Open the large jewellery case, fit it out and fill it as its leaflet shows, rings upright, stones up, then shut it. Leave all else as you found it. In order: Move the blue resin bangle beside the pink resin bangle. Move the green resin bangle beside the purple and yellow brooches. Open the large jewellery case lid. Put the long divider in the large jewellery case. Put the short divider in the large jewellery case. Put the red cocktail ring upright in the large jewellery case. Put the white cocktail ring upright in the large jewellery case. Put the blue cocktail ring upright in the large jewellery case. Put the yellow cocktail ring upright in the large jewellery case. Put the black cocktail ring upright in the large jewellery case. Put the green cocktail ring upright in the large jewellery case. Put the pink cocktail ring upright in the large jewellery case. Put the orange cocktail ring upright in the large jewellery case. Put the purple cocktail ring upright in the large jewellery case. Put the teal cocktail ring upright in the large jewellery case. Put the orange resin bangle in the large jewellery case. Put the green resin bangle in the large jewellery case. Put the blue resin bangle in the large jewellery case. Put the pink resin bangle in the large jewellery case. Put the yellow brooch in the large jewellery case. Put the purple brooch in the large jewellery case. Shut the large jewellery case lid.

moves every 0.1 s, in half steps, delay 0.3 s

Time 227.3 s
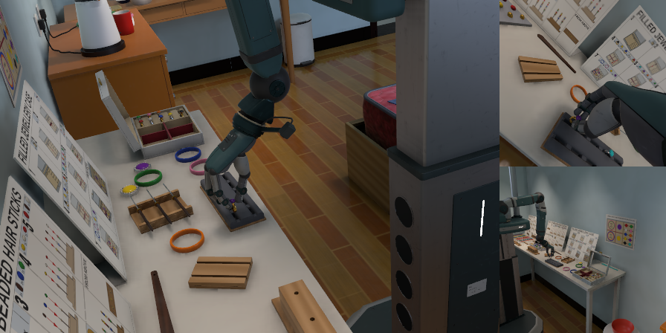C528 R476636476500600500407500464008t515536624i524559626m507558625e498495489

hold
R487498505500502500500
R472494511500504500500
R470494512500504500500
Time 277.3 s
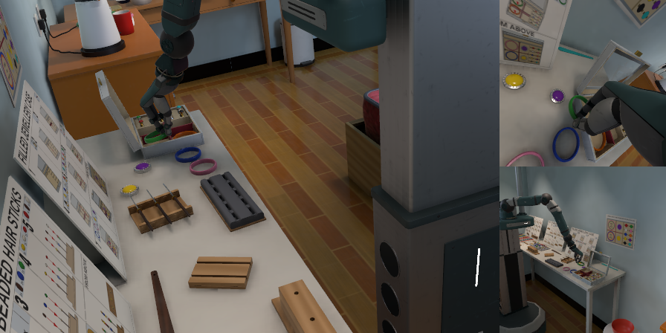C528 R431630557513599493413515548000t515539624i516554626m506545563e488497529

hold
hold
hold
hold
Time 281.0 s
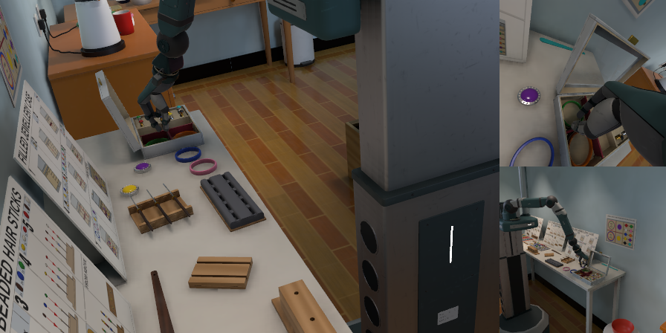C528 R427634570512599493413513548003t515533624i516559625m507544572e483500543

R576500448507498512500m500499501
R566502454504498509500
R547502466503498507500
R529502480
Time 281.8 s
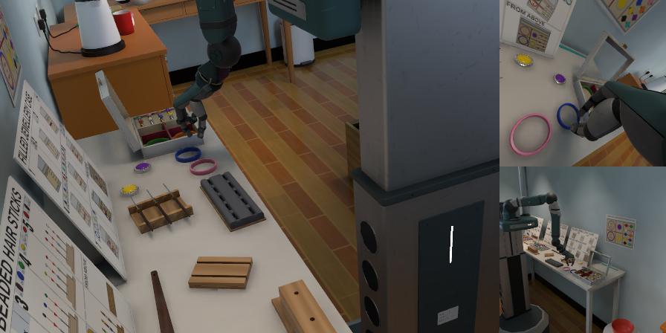C528 R450634554499600501411499546007t515531624i516562625m507543574e483494541

hold
hold
R500500500
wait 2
R499518498
R499538498
R497550499
R497552499
R499542498
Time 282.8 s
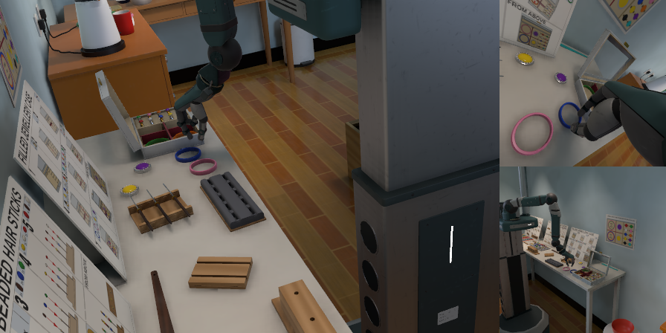C528 R450637554499600501411499546007t515531624i516562625m507543574e483496541

R502530499
R502516499
hold
hold
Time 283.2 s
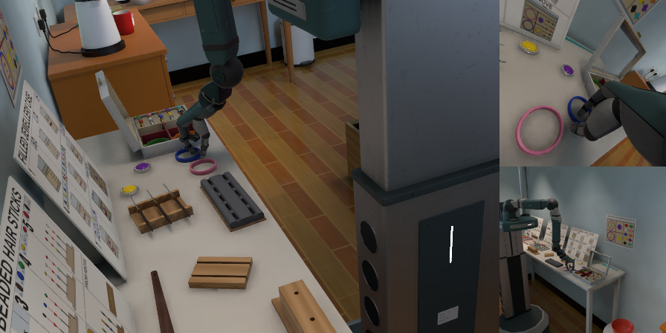C528 R449647554499600500411499546007t515531624i516562625m507543574e481506541

Rt500504500i500497500
hold
Ri500497500
Rt500504500i500496500
Rt500504500
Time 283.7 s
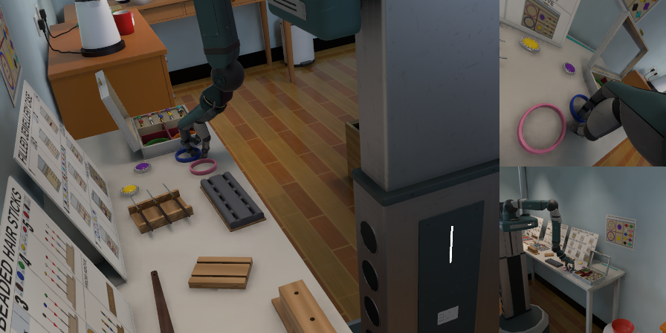C528 R450648553499600500411499546005t515532624i516561625m507543574e481508541

Ri500496500
Rt500504500i500496500
Rt500504500i500496500
Rt500504500i501495500
Rt500502499i500497499
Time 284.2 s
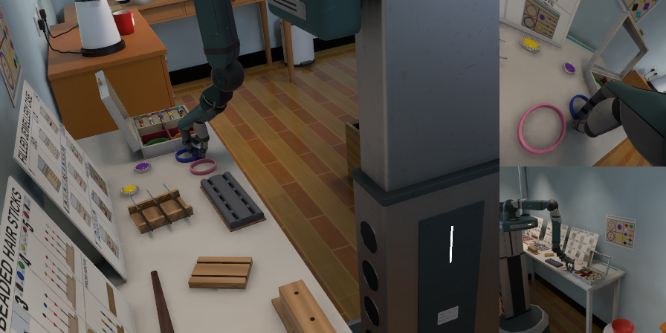C528 R450648553499600501411499546000t515537624i516557625m507543574e481508541

Rt500506497i501494497m500500497
Rt501507497i501493497
Rt501509497i501492497m500500497
Rt501508498m500500497
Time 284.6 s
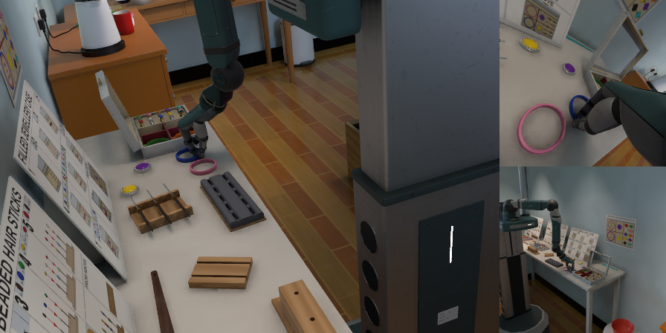C528 R450648553499600501411499546000t515538625i516554626m507543574e481508541

Rm500500497
Rm500500497
hold
R500498500m500500497
R500488500
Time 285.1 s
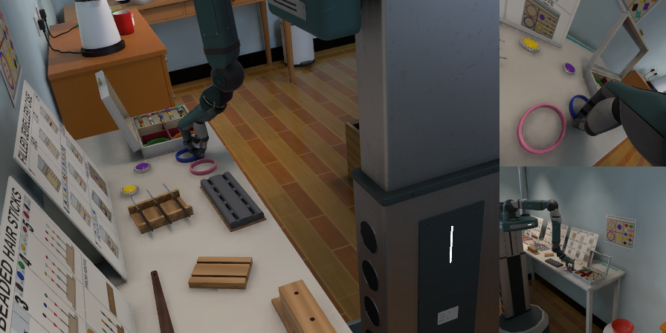C528 R450648553499600501411499546000t515539624i516554625m507543570e481508541

R500476500
R500458500m500500497
R500446500
R500448500
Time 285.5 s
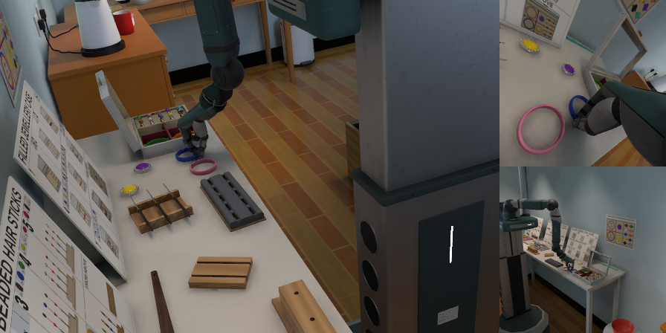C528 R450646553499600501411499546000t515539624i516554625m507543566e481507541

R500462500m500501499
R500480500
hold
hold
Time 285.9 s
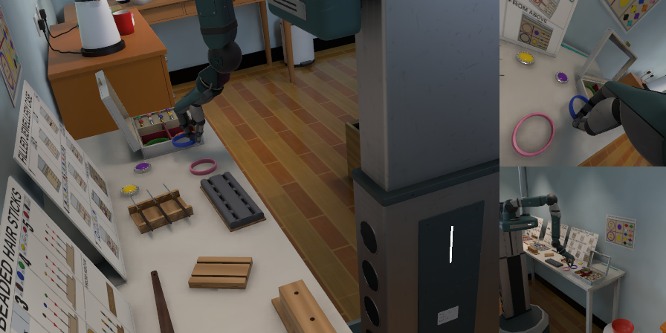C528 R450636553499600501411499546000t515539624i516554625m507544564e482497541

hold
R506492500498500494500
R513486499494502491500
R513486499494502490500
R511488500496500491500
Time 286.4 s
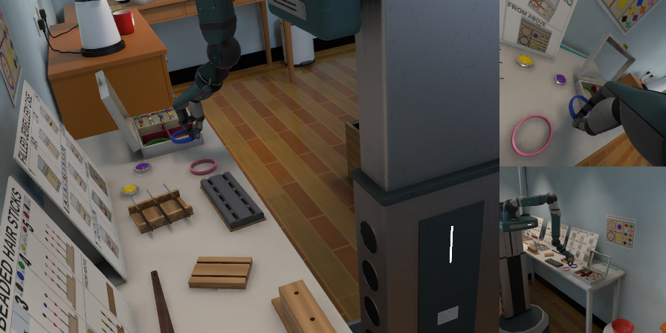C528 R450635554499600501411499546000t515539624i516554625m507545563e483494541

R504492500498500494500
hold
hold
B501500500
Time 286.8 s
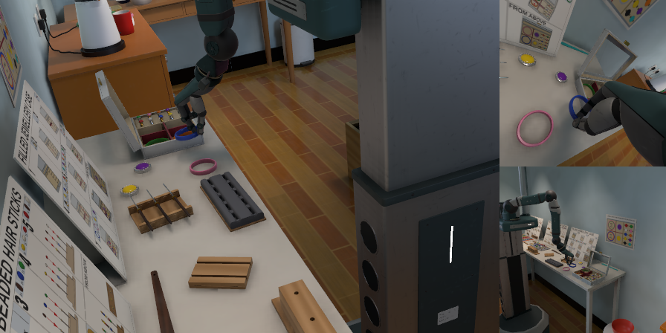C528 R452632553506600497412506546000t515539624i516554625m507545563e484490541

B510500500
B525500500
R500502504 B539500500
B547500500
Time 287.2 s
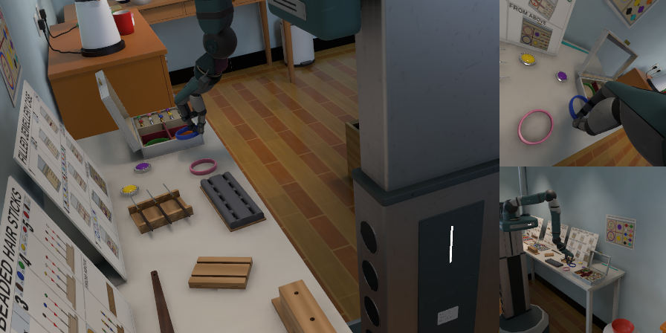C528 R452632553507600496412508547000t515539624i516554625m507545563e484489541

B546500500
B536500500
B519500500
hold
